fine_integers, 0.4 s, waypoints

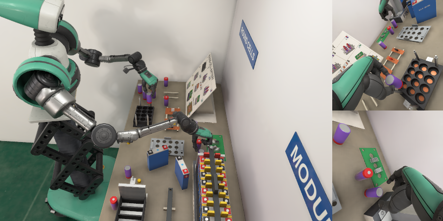R 657 -321 895, 7 -25 -97, 96 26 0, 32, tips 15 14 124, 15 79 125, 6 43 74, -10 40 66, -21 39 60. L 461 86 940, 0 -1 -100, -71 71 0, 13, tips 15 -27 124, 15 -64 125, 6 -45 63, -10 -42 56, -22 -41 51. Base. Camera 322 -1040 1785, 16 74 -65, 98 -20 1
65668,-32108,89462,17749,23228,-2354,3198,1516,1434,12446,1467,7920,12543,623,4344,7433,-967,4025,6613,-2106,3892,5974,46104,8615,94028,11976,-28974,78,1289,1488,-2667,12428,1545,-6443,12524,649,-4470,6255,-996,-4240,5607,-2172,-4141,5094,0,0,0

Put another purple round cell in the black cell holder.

65634,-32146,89253,17758,23200,-2324,3241,1525,1456,12446,1460,7919,12546,647,4360,7415,-970,4026,6646,-2129,3892,5966,46117,8589,94137,11981,-28967,93,9,1688,-4485,11917,1781,-4800,11960,645,-4472,6247,-1008,-4262,5579,-2126,-4113,5130,13,14,3
